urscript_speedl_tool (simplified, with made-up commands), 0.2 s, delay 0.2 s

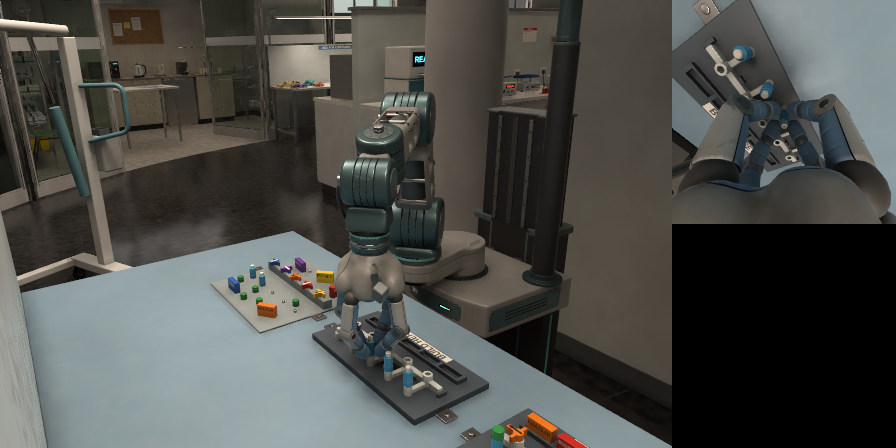R 42 449 735, 0 100 0, -76 0 65, 19, tips 0 -19 156, 19 0 157, 0 19 157, -19 0 157. Base. Camera 502, -1 32 95, 100 3 0

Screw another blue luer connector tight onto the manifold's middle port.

speedl(in_tool([-0.001, 0.000, -0.002, -0.01, -0.01, -2.16]), a=5)
rq_move(216)
set_thumb([0.000, 0.000, 0.000])
set_index([0.000, 0.000, 0.000])
set_middle([0.000, 0.000, 0.000])
set_ring([0.000, 0.000, 0.000])
set_base([0.000, 0.000, 0.00])
